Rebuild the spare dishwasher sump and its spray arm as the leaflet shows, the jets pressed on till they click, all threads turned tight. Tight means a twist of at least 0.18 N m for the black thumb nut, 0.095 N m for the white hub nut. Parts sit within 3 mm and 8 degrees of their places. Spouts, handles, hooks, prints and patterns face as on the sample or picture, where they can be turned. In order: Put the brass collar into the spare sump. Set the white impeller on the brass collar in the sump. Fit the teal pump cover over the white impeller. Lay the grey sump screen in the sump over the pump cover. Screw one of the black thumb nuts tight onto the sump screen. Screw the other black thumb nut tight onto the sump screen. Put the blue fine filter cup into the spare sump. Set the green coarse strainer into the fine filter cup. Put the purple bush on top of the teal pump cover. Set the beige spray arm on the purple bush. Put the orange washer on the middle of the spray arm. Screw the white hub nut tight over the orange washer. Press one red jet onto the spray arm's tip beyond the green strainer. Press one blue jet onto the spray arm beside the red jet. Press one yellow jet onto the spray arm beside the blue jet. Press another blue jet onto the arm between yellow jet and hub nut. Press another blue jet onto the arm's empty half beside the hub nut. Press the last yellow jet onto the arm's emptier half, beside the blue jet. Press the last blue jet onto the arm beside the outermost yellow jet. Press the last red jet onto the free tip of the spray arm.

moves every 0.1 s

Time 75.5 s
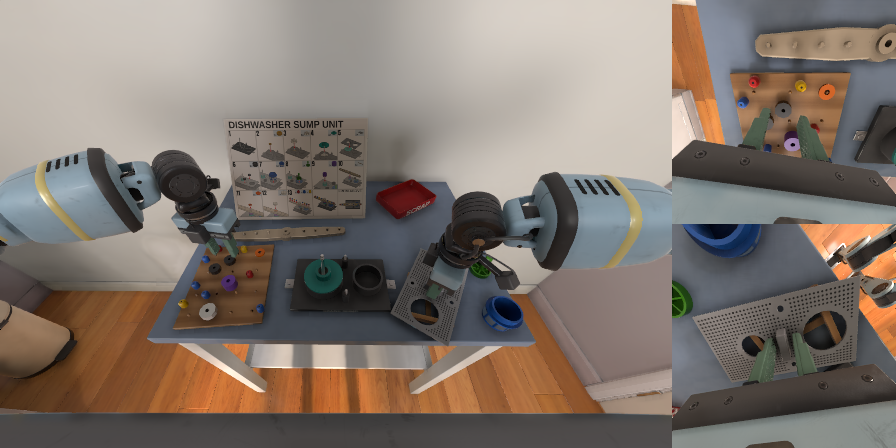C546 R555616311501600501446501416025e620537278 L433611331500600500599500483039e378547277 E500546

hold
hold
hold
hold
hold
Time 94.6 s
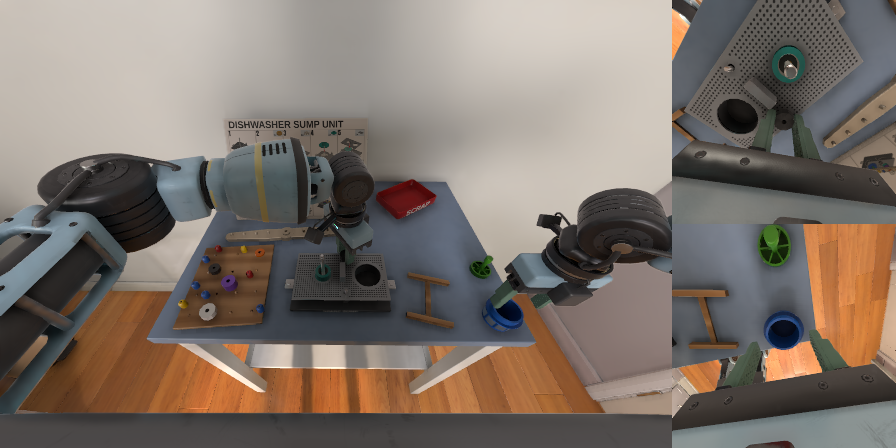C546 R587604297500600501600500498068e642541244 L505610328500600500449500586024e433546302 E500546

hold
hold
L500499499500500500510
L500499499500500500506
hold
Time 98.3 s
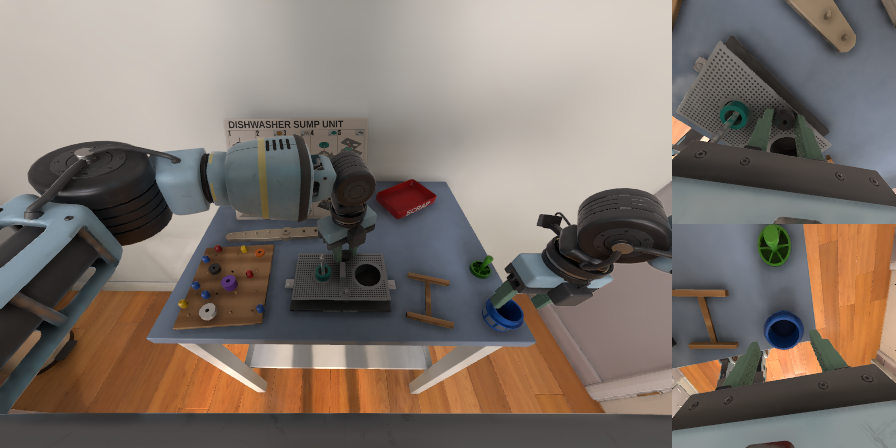C546 R587604297500600501600500498068e642541244 L505610328499600499586501551030e434542302 E500546

hold
L500500500500500500491
hold
L499500500500500500500
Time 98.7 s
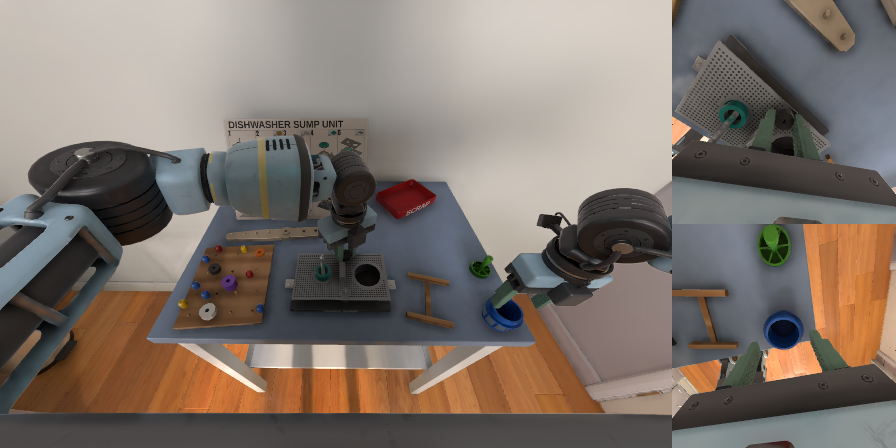C546 R587604297500600501600500498068e642541244 L505610328500600499586501551024e434542302 E500546

hold
R500500500 L499500500500500500497
L499500500500500500497
L499500500500500500497
L499500500500500500497
L499500500500500500497
L499500500500500500497
L499500500500500500497
L499500500500500500497
L499500500500500500497
L499500500500500500497
L499500500500512500497
L499500500500533500497
L499500500500547500497e499500500
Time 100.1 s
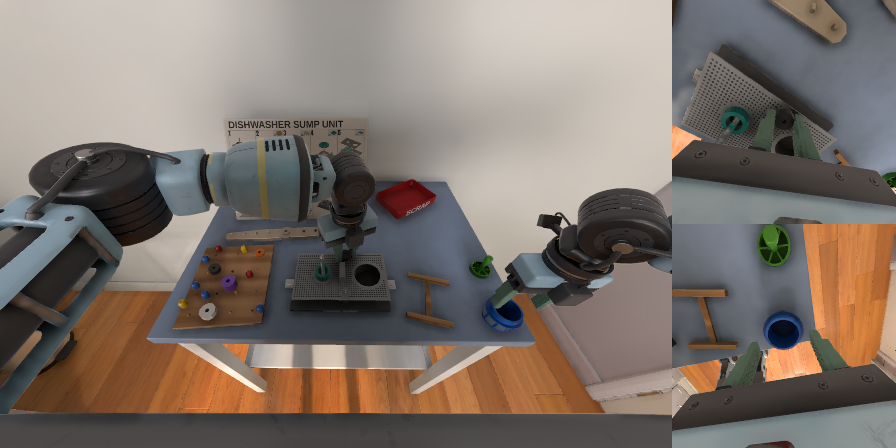C546 R587604297500600501600500498068e642541244 L505610328500600500595501531024e434543302 E500546

L499500500500552500497
L499500500500553500500
L500500500500552500497e500500500
L500500500500552500497
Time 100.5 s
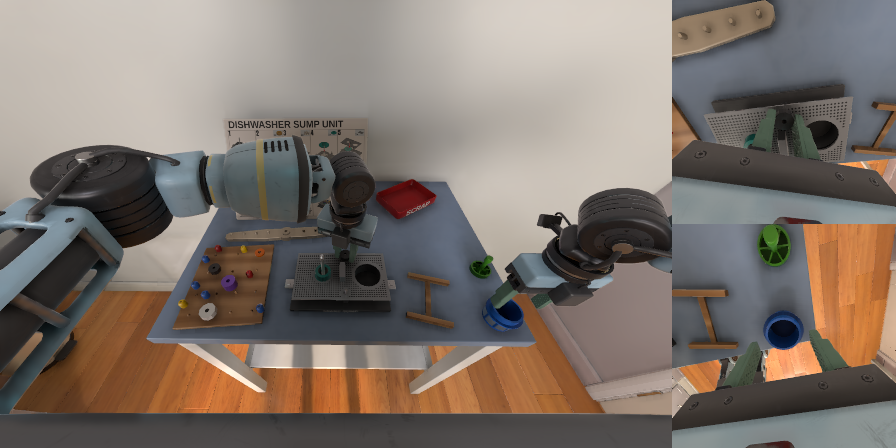C546 R587604297500600501600500498068e642541244 L505610328500600500593500464024e434543302 E500546

L500500500500553500497
L500500500500553501497e501500500
L500500500500552501497
L500500500500552501500
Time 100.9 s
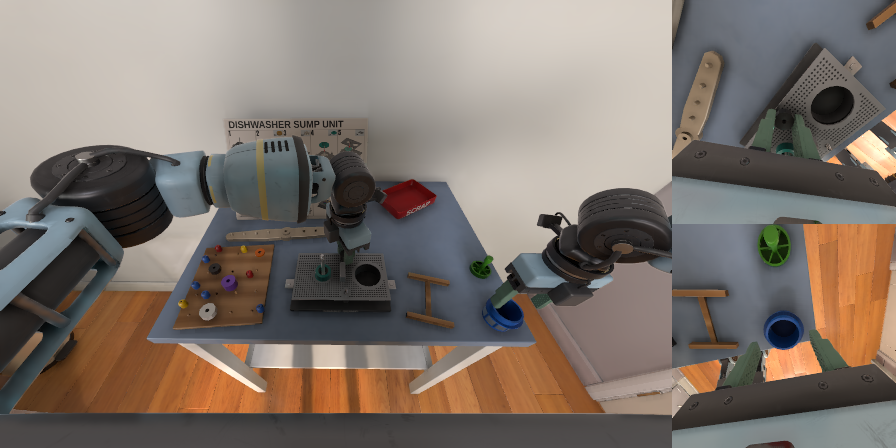C546 R587604297500600501600500498068e643541244 L505610328500600500532500405024e434543302 E500546

L500500499500553500500e500500500
L500500499500553500500
L501500499500553501500
L501500499500552501500e501500500
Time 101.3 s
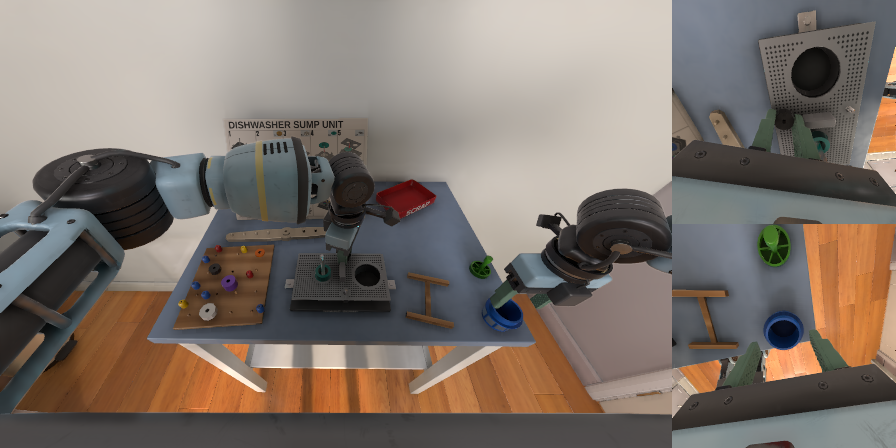C546 R587604297500600501600500498068e642541244 L505610328500600500464500407024e433544302 E500546

L501500499500552500500
L500500499499553500500
L500500498499553501500e500499500
L500500498500552501500
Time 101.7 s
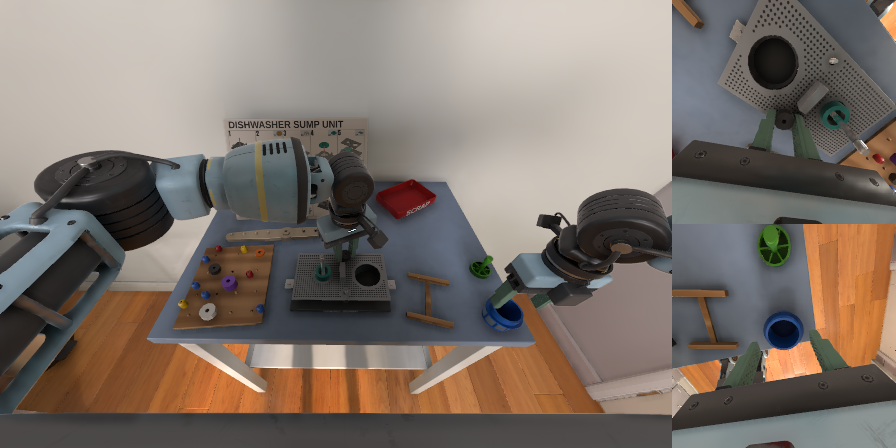C546 R587604297500600501600500498068e642541244 L505610328500600501405501468024e433544302 E500546

L500500498500553501500
L500500498500553501500e501500500
L500499498499552501500
L500499498500552501500
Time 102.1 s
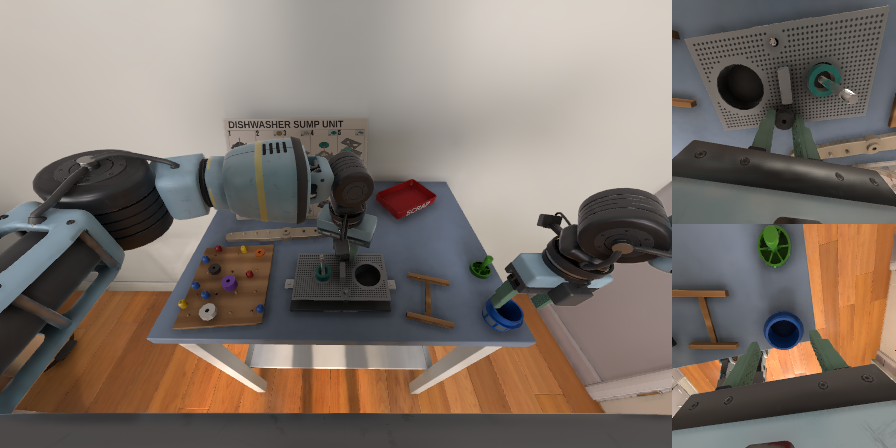C546 R587604297500600501600500498068e642541244 L505610328501600500410501544024e433545302 E500546

L500499498500553501500e501499500
L499499498500541501500
L499499498500520501500
L499499499500505501497
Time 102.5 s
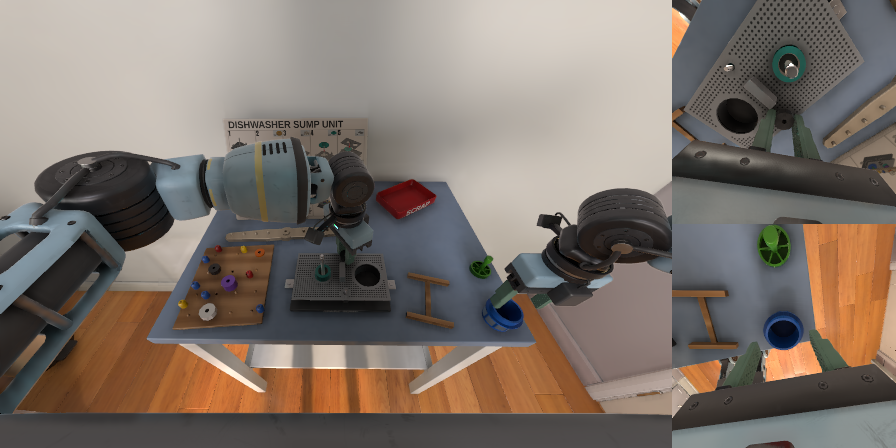C546 R587604297500600501600500498068e642541244 L506610328501600500447500585024e433545301 E500546

hold
L499499499500500501497
L499499499500500501497
hold
L499499499500499501497
L499499499500499501497
hold
L499499499500500500510
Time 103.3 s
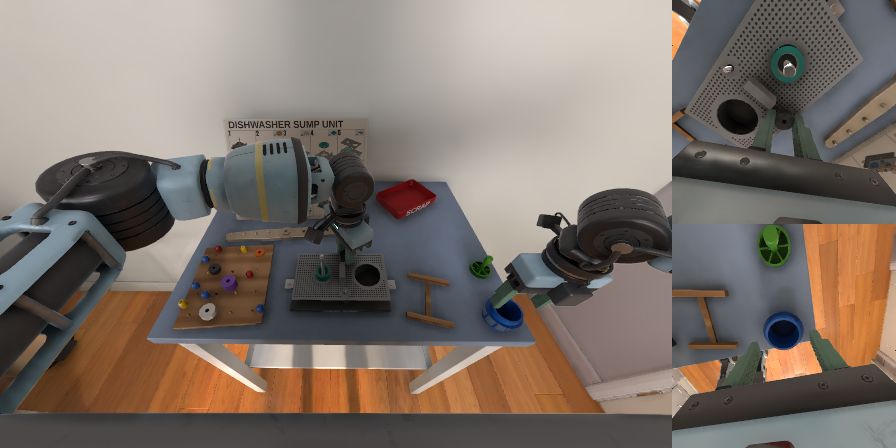C546 R587604297500600501600500498068e642541244 L506610328501600500449500586024e433545302 E500546

L499499499500500500506
hold
L500500500500499501500
L500496500
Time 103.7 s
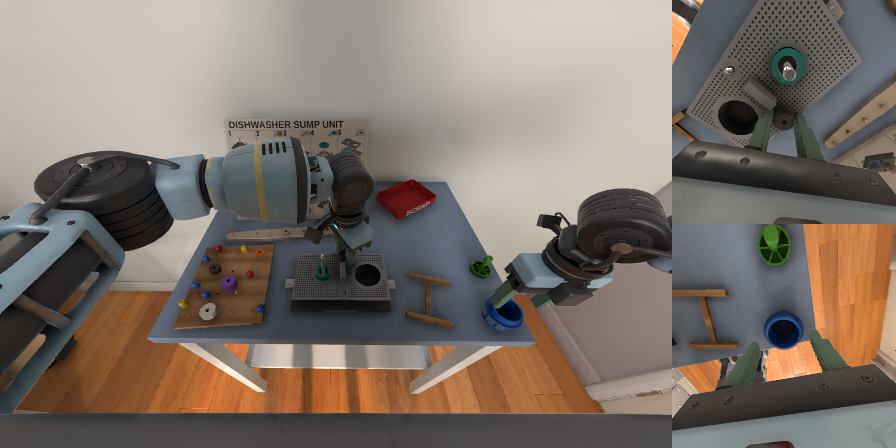C546 R587604297500600501600500498068e643541244 L505610328500600500449500586030e433545302 E500546

L500488500
L500487500500488500500
L500493500500467500500e501494500
L500498500500453500500e501495500
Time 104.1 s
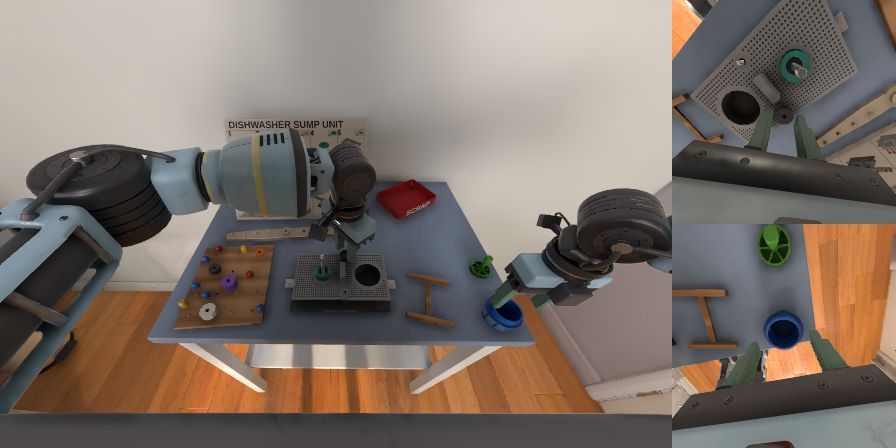C546 R587604297500600501600500498068e643541244 L505606328500600500431500572030e433542302 E500546

L500500500500448499500
L500501500500448499500
L500500500500448500500e501498500
L500500500500447500500
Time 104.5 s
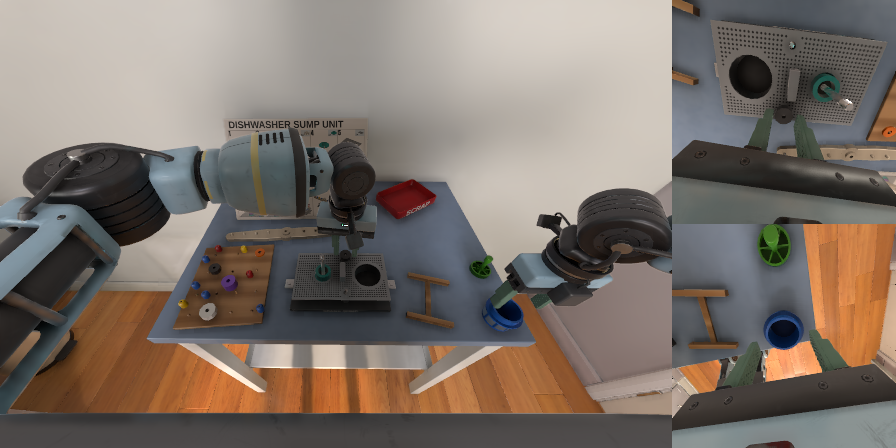C546 R587604297500600501600500498068e643541244 L505606328500600500400500504030e433542302 E500546

L500500500500447500500
L499500500500448500500e501497500
L500500500500448500500
L500500500500447500500
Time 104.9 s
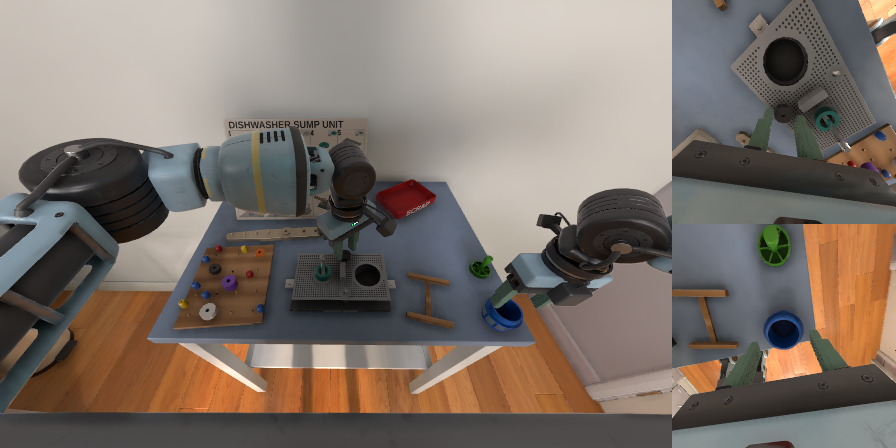C546 R587604297500600501600500498068e642541244 L505606328500600500421500439030e433541302 E500546

L500500500500447500500e501497500
L500500500501448500500
L500500500500448500500
L500500500500447500500e501497500
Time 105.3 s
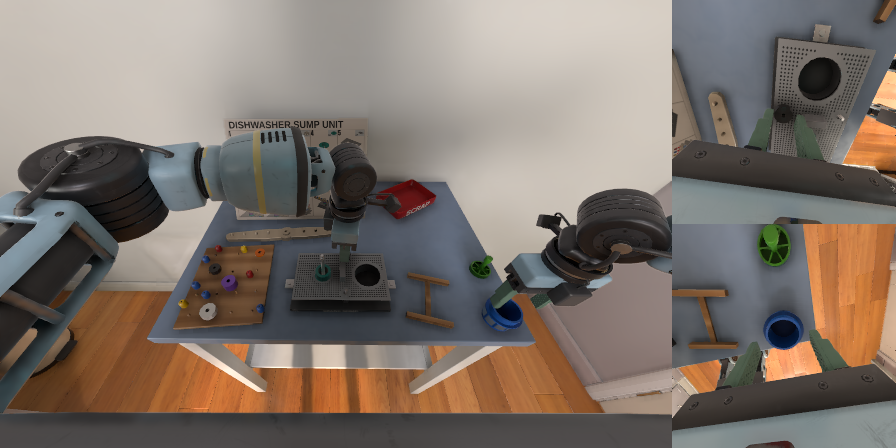C546 R587604297500600501600500498068e642541244 L505606328499600500497500400030e434541302 E500546

L500500500500447500500
L500500500500448500500
L500500500500448500500e499497499
L500500500501447500500
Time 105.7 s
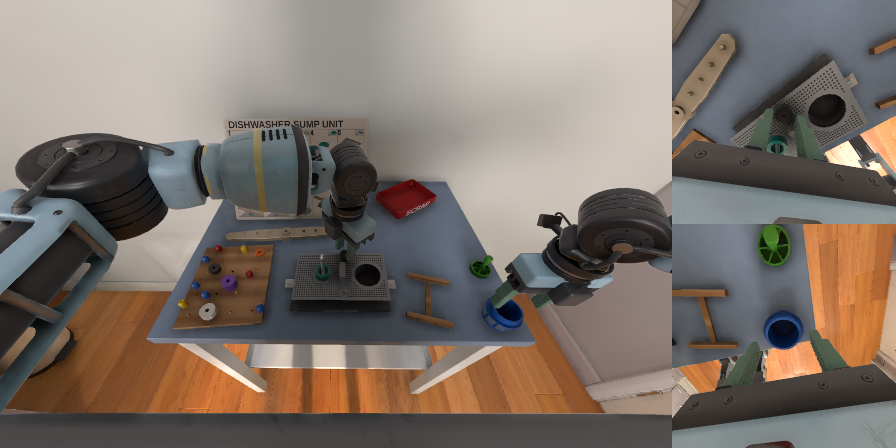C546 R587604297500600501600500498068e642541244 L505606328499600500568500427030e434539302 E500546

L500500500501447500500
L500500499500448499500e500497500
L500500500500448499500
L500500500500447500500
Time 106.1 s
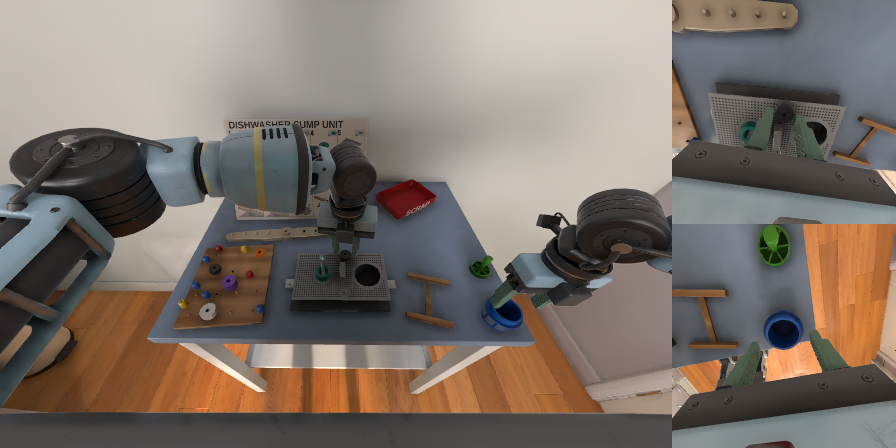C546 R587604297500600501600500498068e642541244 L505606328500600500600500497030e434538302 E500546

L500500500500447500500e501496500
L500504500500459500500
L500512500500480500500
L500514500
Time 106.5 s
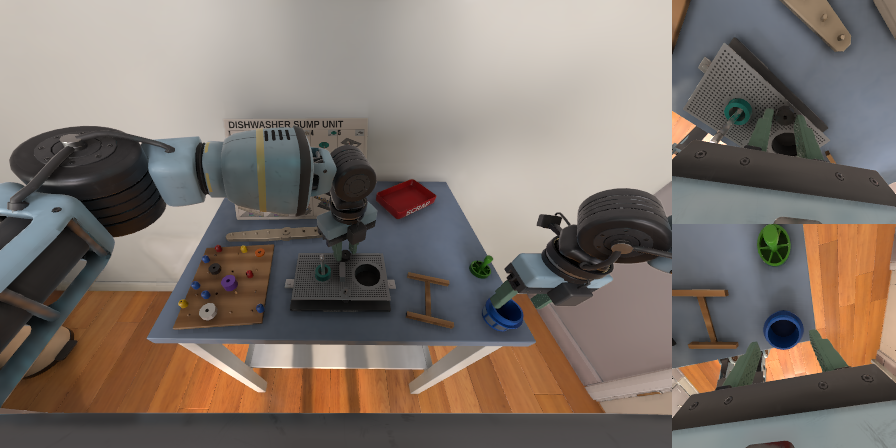C546 R587604297500600501600500498068e642541244 L505608328499600499586501551030e435539302 E500546

L500508500
hold
hold
L500500500500501500491
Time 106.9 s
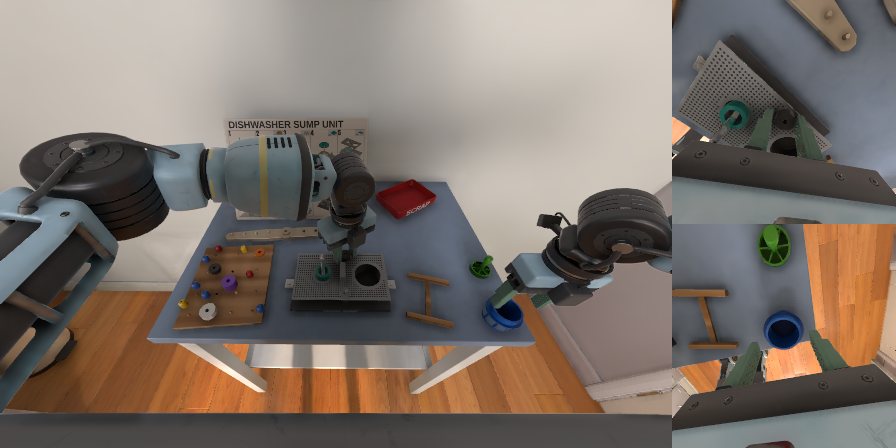C546 R587604297500600501600500498068e642541244 L505610328499600499586501551030e435540302 E500546

hold
hold
hold
hold
L499500500500500500497
L499500500500500500497
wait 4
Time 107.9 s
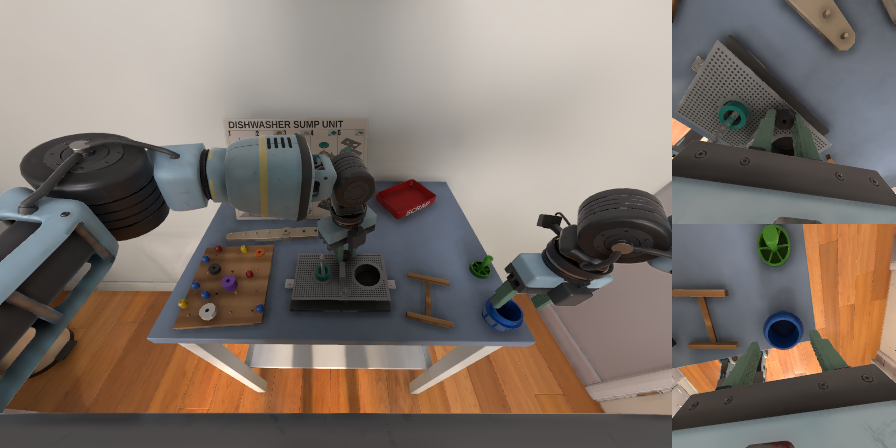C546 R587604297500600501600500498068e642541244 L506610328500600500586500551024e435540302 E500546

L499500500500521500500
L499500500500543500500e499500500
L499500500500551500500
L499500500500552500500
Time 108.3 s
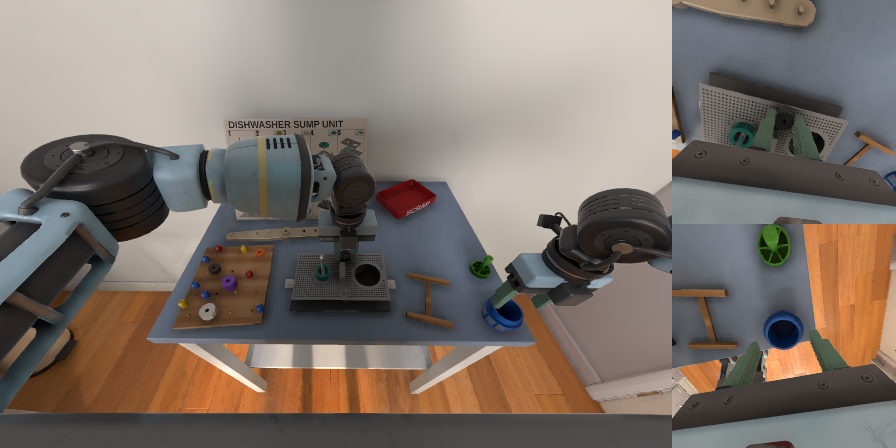C546 R587604297500600501600500498068e642541244 L505610328500600500600500494024e434540302 E500546

L499500500500552500500e500501500
L500500500500552501500
L500500500500552501500
L500500500500552500500e499500500
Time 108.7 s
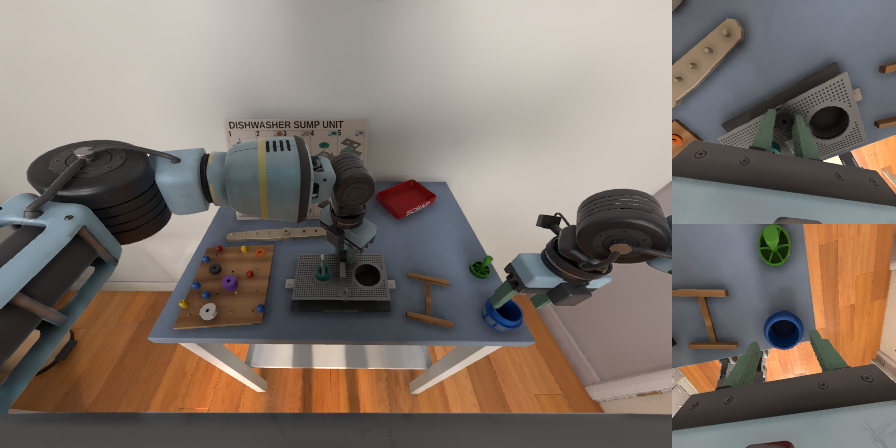C546 R587604297500600501600500498068e642541244 L505610328500600500567500425024e434542302 E500546

L500500500500552500500
L500500500500552501500
L500499499500552501497
L501499499500552500500e500500500
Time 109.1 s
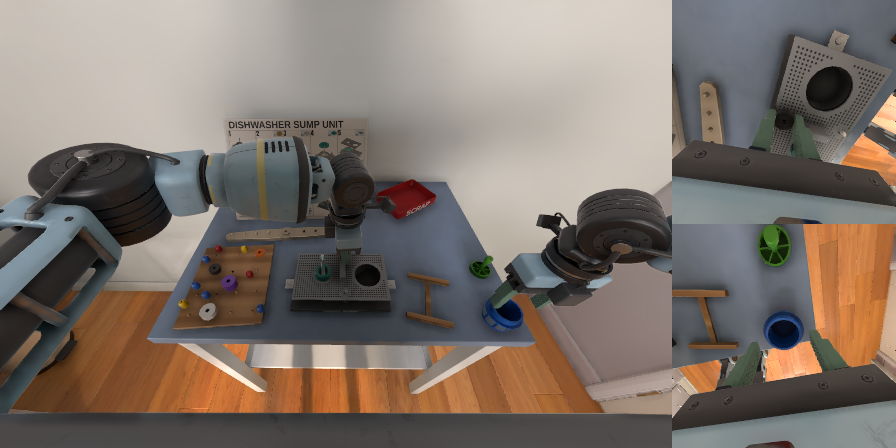C546 R587604297500600501600500498068e642541244 L505610328500600501495500400024e434543302 E500546

L501499499500552500500
L501499499500552501500
L501499499500552501500e501500500
L501499498499552501500
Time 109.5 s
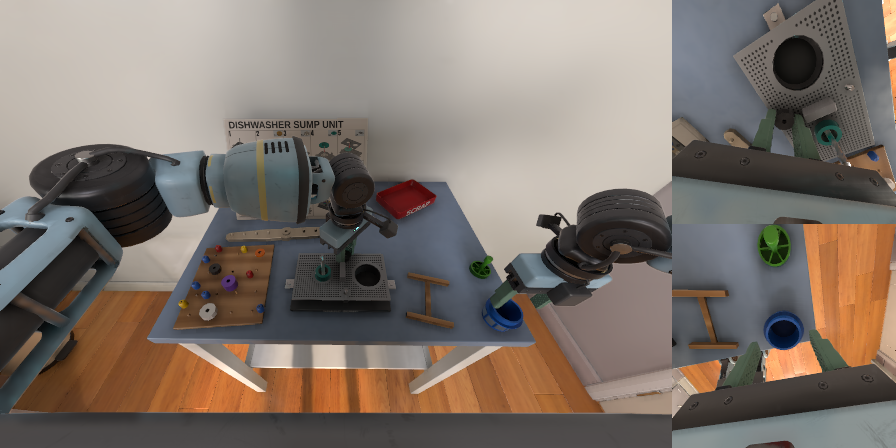C546 R587604297500600501600500498068e642541244 L505610328500600501434501425024e434543302 E500546

L500499498499552500500
L500499498499548500500e500500500
L500499498500531500500
hold
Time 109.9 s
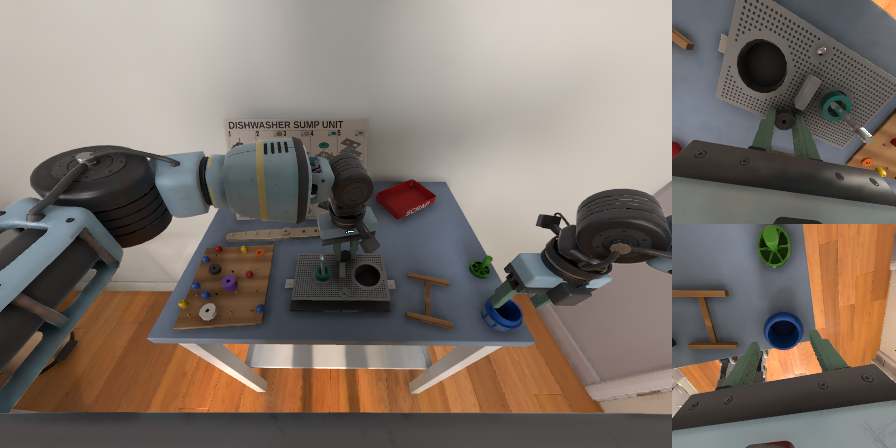C546 R587604297500600501600500498068e642541244 L505610328500600501402501480025e433543302 E500546

hold
hold
L500499498499501500510
L500499498499501500506
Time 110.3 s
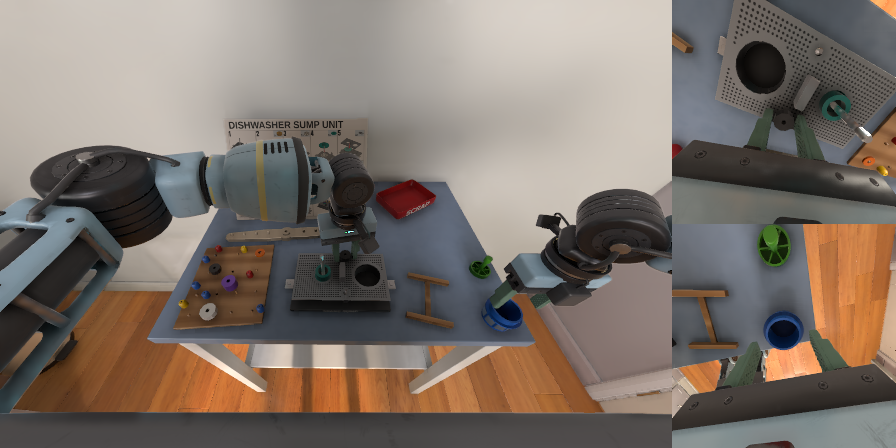C546 R587604297500600501600500498068e642541244 L505610328500600500402500481034e433543302 E500546

hold
hold
hold
hold
hold
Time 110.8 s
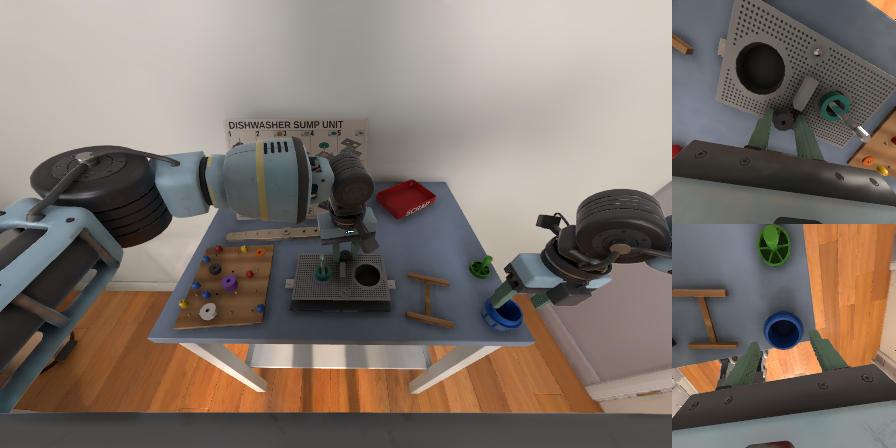C546 R587604297500600501600500498068e642541244 L505610328500600500402500481030e433543302 E500546

L500491500
L500484500500496501500
L500487500501477500500
L500496500500457500500e500495500
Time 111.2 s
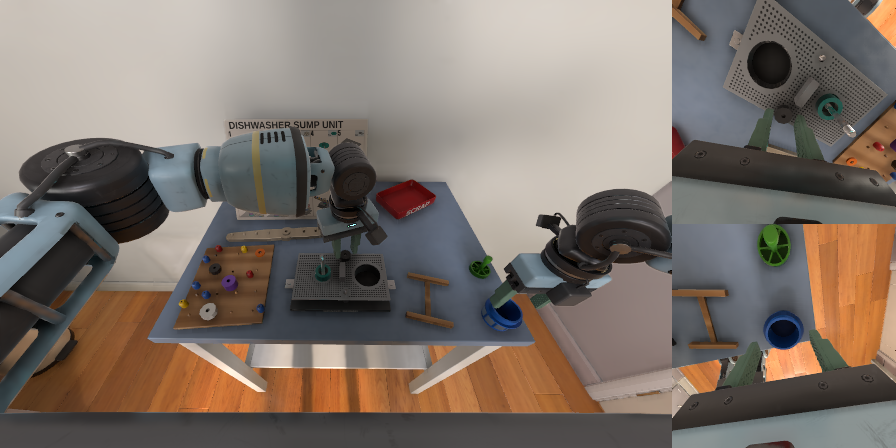C546 R587604297500600501600500498068e642541244 L505606328500600501409500459030e433541302 E500546

L500500500500448500500e501496500
L500500500500446500500
L500500500500445500500e502497500
L499501500500445500500
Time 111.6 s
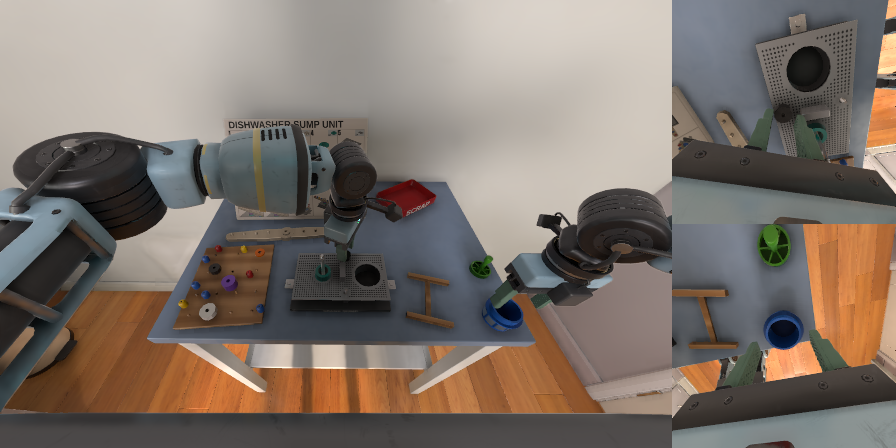C546 R587604297500600501600500498068e642541244 L505605328500600500457500410030e434539302 E500546

L500500500500445500500
L499498500500448500500e501497500
L495488500500464500500
L488477499500480500508
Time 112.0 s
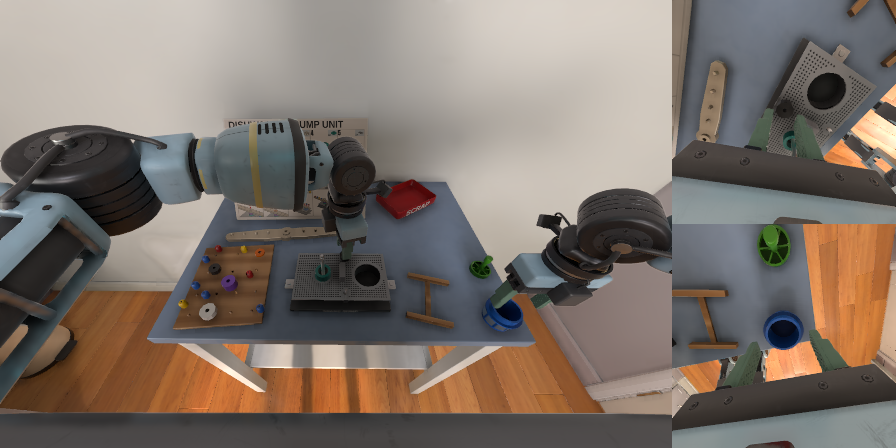C546 R587604297500600501600500498068e642541244 L504603328499600500526500403030e433538301 E500546

L476469499500486500500
L465468498500485500500e466479493
L456477498500483500500e458483490
L450490498500482500500e455492488
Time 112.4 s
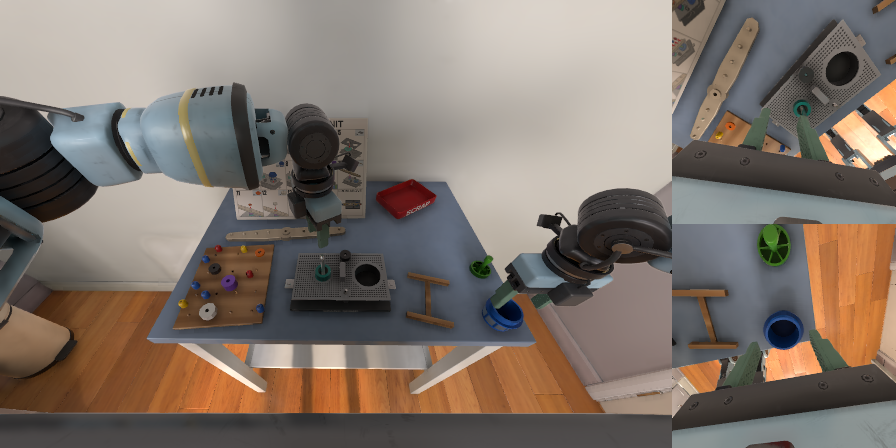C546 R587604297500600501600500498068e642541244 L488591327500600500551500414038e419530299 E500546

L448503498500483500500e454500486
L448511498499484500500e455505484
L448515497499484500500e456509482
L449514498500484500500e459507480
